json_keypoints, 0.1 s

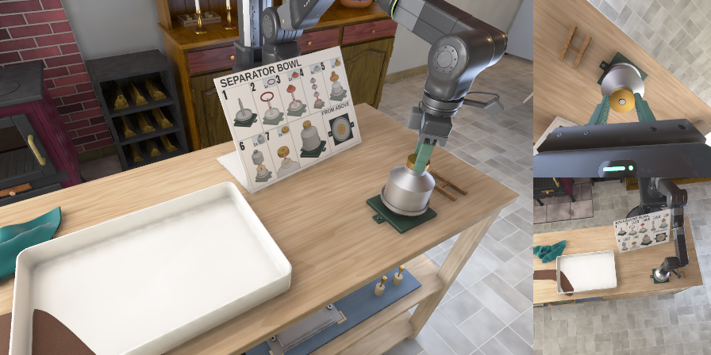R 768 -60 157, 0 0 -100, 67 -74 0, 43. Base. Camera 1106 -614 574, -68 36 -64, 47 88 0
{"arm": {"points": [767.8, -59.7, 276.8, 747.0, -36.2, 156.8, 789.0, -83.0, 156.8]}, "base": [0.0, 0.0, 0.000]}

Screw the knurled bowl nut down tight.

{"arm": {"points": [769.1, -60.0, 276.9, 755.0, -24.0, 157.1, 781.5, -95.1, 156.7]}, "base": [0.0, 0.2, 0.000]}
